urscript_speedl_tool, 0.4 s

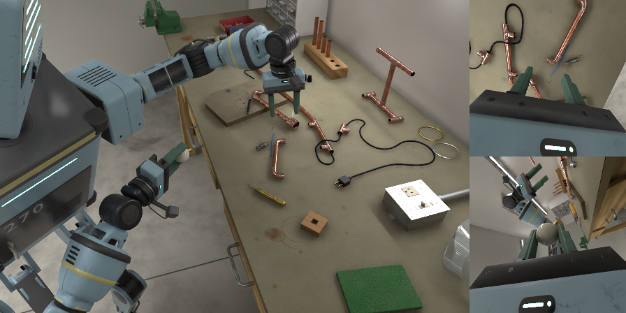R -151 588 698, 55 -8 83, -19 96 22, 39. L 128 602 899, 8 100 -4, -99 8 -7, 58. Camera 727, -2 65 76, 100 3 0

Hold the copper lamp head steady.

speedl(in_tool([-0.080, 0.025, 0.023, 0.12, -0.19, 0.37]), a=5) # right
rq_move(178) # right
speedl(in_tool([-0.120, -0.080, 0.046, -0.07, -0.06, -0.69]), a=5) # left
rq_move(120) # left
